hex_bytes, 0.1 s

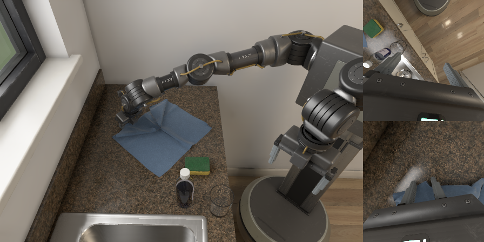R -248 834 796, -32 91 28, 66 0 75, 38. L 285 542 348, 0 100 0, 69 0 -72, 110. Camera 850, 0 72 70, 100 -1 0

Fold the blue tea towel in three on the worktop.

7F9801806800800800FFF800800800800800800000
